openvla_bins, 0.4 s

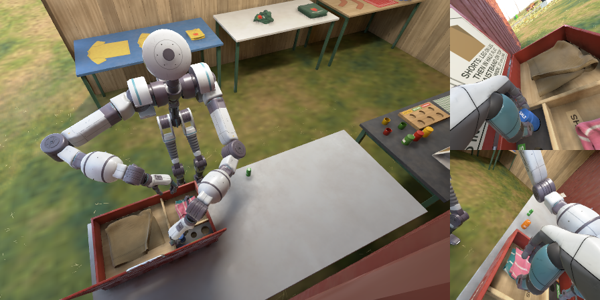R -335 233 1328, 2 71 71, 93 -27 25, 39, tips 21 29 153, 30 88 155, 6 88 154. L -238 461 1252, 0 61 79, 79 -48 37, 25, tips 21 -34 153, 30 -81 155, 6 -78 154. Base. Camera 1369, 0 -62 -78

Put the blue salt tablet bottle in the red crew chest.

128 128 128 128 128 128 83 128 128 128 128 128 128 128 128 128 128 132 133 128 128 128 21 128 128 128 128 128 128 128 128 128 128 128 128
